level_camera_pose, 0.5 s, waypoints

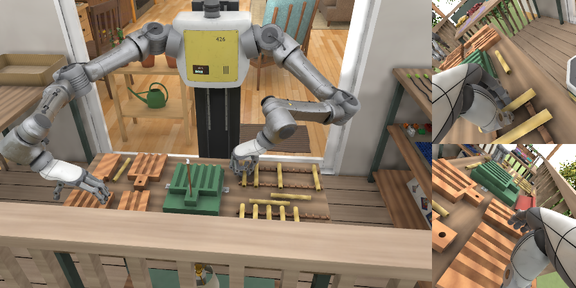R -423 695 728, 4 100 0, 99 -4 -11, 104, tips 7 -26 125, 25 129 124, 7 129 125, -11 130 121. L 80 732 873, 1 100 0, 99 -1 -12, 9, tips 17 -39 134, 26 -64 135, 7 -64 135, -10 -44 69. Base. Camera 1574, -1 57 82, 100 3 0
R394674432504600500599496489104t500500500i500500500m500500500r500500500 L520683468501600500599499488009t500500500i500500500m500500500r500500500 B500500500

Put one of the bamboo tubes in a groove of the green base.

L511672467501600500599499488000t500490497i499505498m500505498r500500494
